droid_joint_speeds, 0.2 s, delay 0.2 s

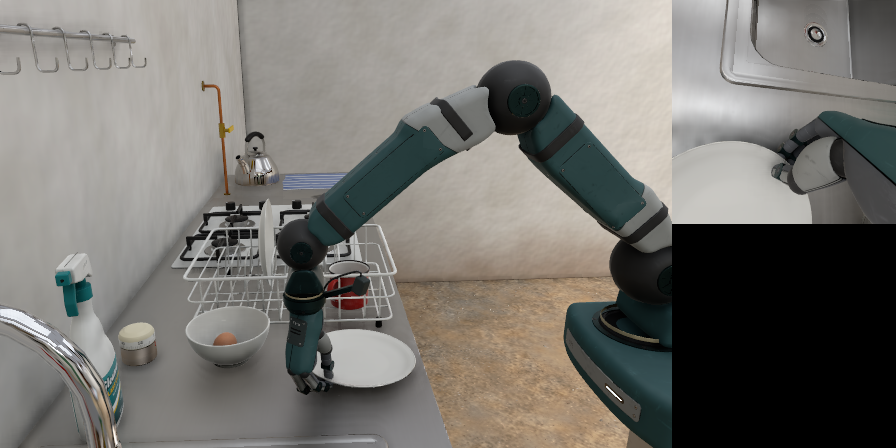R joints 2 37 94 49 -52, 552 -31 940, -39 -46 -80, 51 61 -60, 0, tips 16 48 122, 23 60 125, 6 60 124. Torso joints 648. Camera 556 709 1435, -3 -95 -30, -100 3 -2

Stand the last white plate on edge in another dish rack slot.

[0.05, -0.36, -0.03, 0.33, 0.02, 1.00, 0.000, 0.000, 0.000, 0.000, 0.000, 0.000, 0.000, 0.000, 0.000, 0.000]
